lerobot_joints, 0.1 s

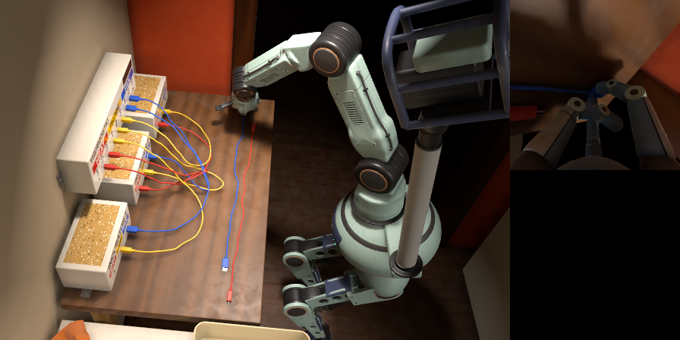R joints 30 16 112 -40 34 96, 363 -341 11, -1 -50 -86, -3 -86 50, 21, tips 0 29 102, 13 2 142, -14 3 143. Torso joints 148. Base. Camera 345 938 1129, -2 -67 -74, -100 -5 7
{"j1.pos": 29.6, "j2.pos": 16.3, "j3.pos": 112.3, "j4.pos": -40.2, "j5.pos": 33.6, "j6.pos": 95.7, "grip.pos": 15, "thumb_x.pos": 0.0, "thumb_y.pos": 28.7, "thumb_z.pos": 101.5, "index_x.pos": 13.1, "index_y.pos": 1.8, "index_z.pos": 142.5, "middle_x.pos": -13.8, "middle_y.pos": 2.6, "middle_z.pos": 142.9, "t1.pos": 147.6, "forward.pos": 0.0, "left.pos": 0.0, "turn_left.pos": 0.0}

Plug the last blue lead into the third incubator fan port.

{"j1.pos": 29.7, "j2.pos": 16.0, "j3.pos": 112.2, "j4.pos": -39.7, "j5.pos": 33.8, "j6.pos": 95.1, "grip.pos": 4, "thumb_x.pos": 0.0, "thumb_y.pos": 28.6, "thumb_z.pos": 101.5, "index_x.pos": -8.3, "index_y.pos": -0.4, "index_z.pos": 130.4, "middle_x.pos": 7.1, "middle_y.pos": -0.9, "middle_z.pos": 131.4, "t1.pos": 147.6, "forward.pos": 0.0, "left.pos": 0.0, "turn_left.pos": 0.0}
